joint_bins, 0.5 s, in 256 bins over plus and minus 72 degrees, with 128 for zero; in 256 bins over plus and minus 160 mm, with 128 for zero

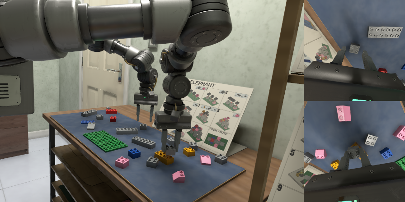R joints 105 37 -120 107 -67 6 95, 508 -290 844, 0 0 -100, -89 46 0, 31. L joints 102 -11 -133 55 -57 35 -143, 628 23 845, 0 0 -100, -82 58 0, 50. Torso joints 665. Base. Camera 44 -755 1127, 61 77 -19, 79 -61 8

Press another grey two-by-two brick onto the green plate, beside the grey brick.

127 104 136 151 128 121 144 0 128 128 128 128 128 128 128 116 127 128 128 128
